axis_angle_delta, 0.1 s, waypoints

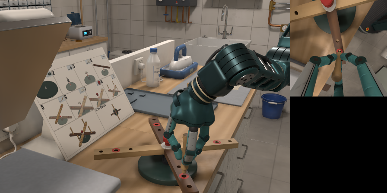R 110 558 127, 8 3 -100, -94 -33 -8, 9, tips 0 -13 152, 12 7 152, -10 6 152. Base. Camera -286 1013 481, 72 -61 -33, -64 -77 1

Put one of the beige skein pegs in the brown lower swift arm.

position: 0.0 0.0 -1.7; rotation: 0.93 -0.20 -0.32 1.0; gripper: 0.0; thumb: 0.0 0.9 -0.5; index: -1.2 -0.9 -0.8; middle: 1.2 -0.8 -0.7
base: 0.0 0.0 0.0
